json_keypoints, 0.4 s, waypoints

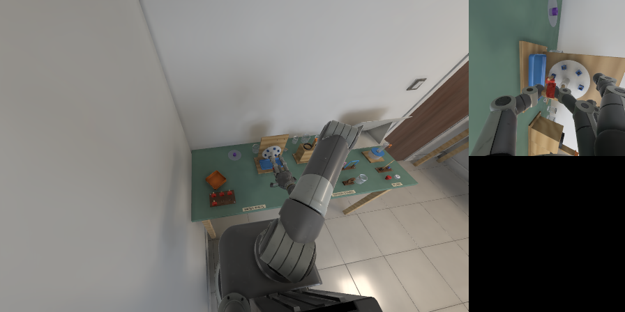R 551 -214 107, 90 9 -42, 42 3 91, 3, tips 0 -16 175, 30 95 176, 0 10 176, -30 95 176. Base. Camera 15 145 997, 61 -9 -79, -14 -99 0
{"arm": {"points": [442.1, -224.6, 156.7, 545.7, -214.0, 96.1, 555.3, -213.2, 117.0], "thumb": [0.0, -16.3, 174.6], "index": [30.3, 94.7, 176.1], "middle": [0.0, 10.0, 176.2], "ring": [-30.3, 95.0, 176.4]}, "base": [0.0, 0.0, 0.000]}

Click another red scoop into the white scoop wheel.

{"arm": {"points": [449.9, -282.4, 112.4, 563.3, -252.4, 85.0, 568.0, -261.0, 102.4], "thumb": [0.0, 7.9, 162.8], "index": [30.3, 94.5, 176.1], "middle": [0.0, -22.2, 158.1], "ring": [-30.3, 94.7, 176.5]}, "base": [0.2, 0.0, 0.000]}
